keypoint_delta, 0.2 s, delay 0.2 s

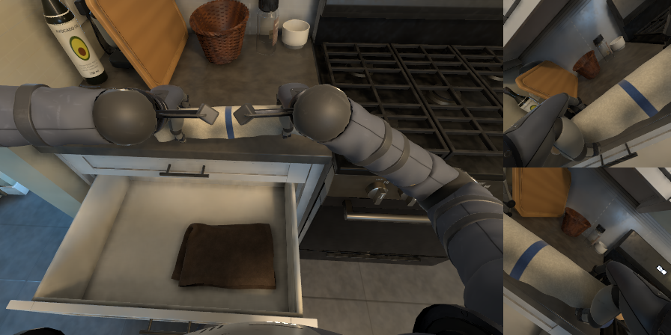R 71 370 390, -1 96 27, -3 -27 96, 46, tips 14 17 124, 21 78 126, 4 78 126, -13 70 122, -28 72 109. L -154 368 383, -1 96 27, 3 27 -96, 53, tips 15 -11 124, 21 -78 125, 4 -79 126, -13 -73 122, -27 -74 109. Base. Camera 1396, 0 81 58, 100 0 0

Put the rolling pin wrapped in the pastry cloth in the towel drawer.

R437549458500496495506511468t503522495i500486498m500492498r500500500l500501500 L435550470501496497508512471t500492500i500504500m500503499r500500500l500499500
